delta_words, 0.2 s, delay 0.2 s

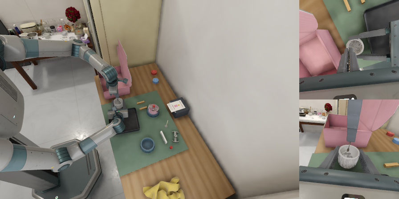R -174 936 672, -14 34 93, 99 -1 15, 65. L -177 886 685, 5 99 13, 9 13 -99, 3. Base. Camera 989, 5 80 60, 100 -6 0

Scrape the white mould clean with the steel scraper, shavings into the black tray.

R down 8 near 5 tipnear 1 close 9 L right 1 up 10 away 5 tipaway 1 ccw 4 tipleft 1 close 3 B500500500
